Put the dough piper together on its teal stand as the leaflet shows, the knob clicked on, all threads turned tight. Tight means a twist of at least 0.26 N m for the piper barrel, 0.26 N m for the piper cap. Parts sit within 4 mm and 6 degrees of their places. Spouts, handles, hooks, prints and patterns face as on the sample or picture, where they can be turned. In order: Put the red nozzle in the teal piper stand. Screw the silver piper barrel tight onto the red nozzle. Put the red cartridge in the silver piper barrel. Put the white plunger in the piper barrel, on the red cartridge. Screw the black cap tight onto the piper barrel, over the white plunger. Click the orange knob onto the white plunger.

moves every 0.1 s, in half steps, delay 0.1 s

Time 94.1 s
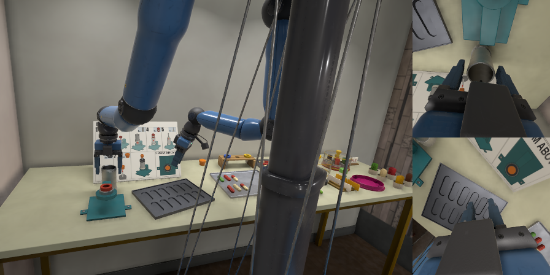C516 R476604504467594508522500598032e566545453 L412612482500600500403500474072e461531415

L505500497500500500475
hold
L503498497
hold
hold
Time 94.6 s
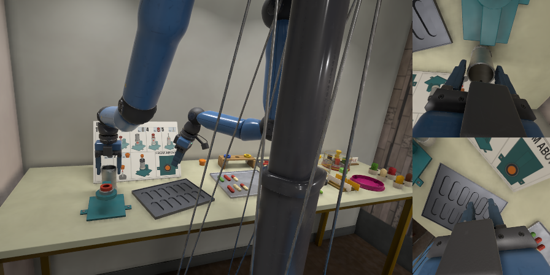C516 R476604504467594508522500598032e566545453 L412612482500600500403500474058e460531416

hold
hold
L504498495500500500491
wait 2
L504488495
L504476495
L503456497
L503436499
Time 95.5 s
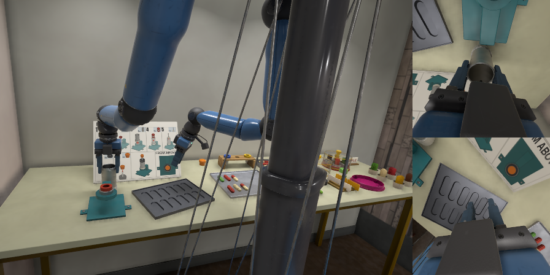C516 R476605504467594508522500598032e566545453 L412610481500600500403500474054e461531415

L503416497
L505410491500498500500
L509420478500494500500
L514438462500492500500
L518464443500490500500
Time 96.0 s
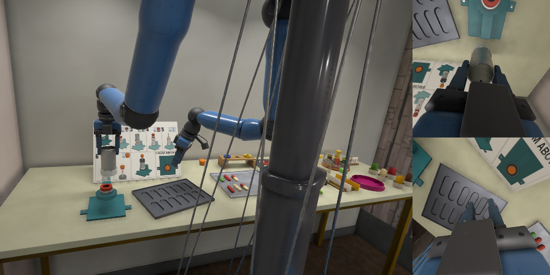C516 R476605504467594508522500598032e566545453 L413589480500600500404500472054e463534411

L523484427500488500500
L527498414500486500500
L529502408500484500500
L526502416498486499500
L524500430498488499500
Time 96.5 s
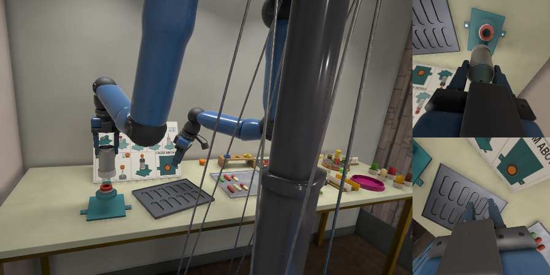C516 R476604504467594508522500598032e566545453 L419584460500600501408500461054e472541396

L517500451500492500500
L511502472500496500500
L506502487
hold
hold
